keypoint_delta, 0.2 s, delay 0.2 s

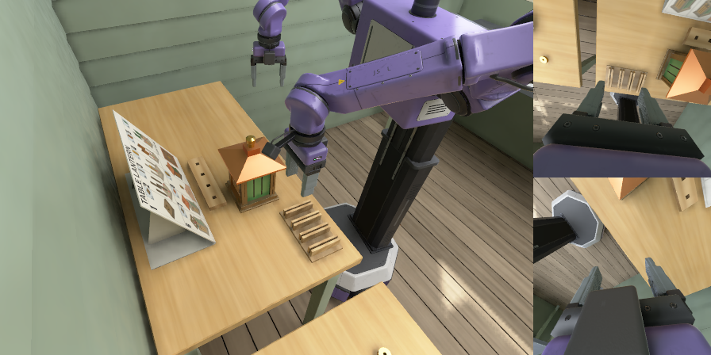R 16 505 927, 0 100 0, -100 0 -5, 80. L 86 504 479, 0 100 0, -43 0 90, 60. Base. Camera 806, 2 72 69, 100 -2 0

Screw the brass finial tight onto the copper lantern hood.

done
